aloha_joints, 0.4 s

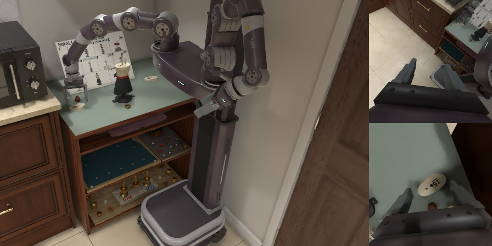R joints 49 89 8 49 15 42 47, 399 -514 849, 5 20 -98, 96 -29 -1, 94. L joints 70 2 27 118 -141 -68 -152, 253 331 1234, 42 -58 -70, -82 -58 -1, 69. Torso joints 896. Base. Camera 941 1085 1884, -52 -63 -58, -80 59 7
[1.222, 0.040, 0.470, 2.063, -2.453, -1.187, -2.655, 0.74, 0.848, 1.547, 0.135, 0.858, 0.256, 0.741, 0.820, 1.00, 0.896, 0.000, 0.000, 0.000]

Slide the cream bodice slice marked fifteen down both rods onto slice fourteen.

[1.222, 0.041, 0.470, 2.063, -2.453, -1.187, -2.655, 0.74, 0.840, 1.657, 0.111, 0.766, 0.260, 0.738, 0.815, 1.00, 0.896, 0.000, 0.000, 0.000]
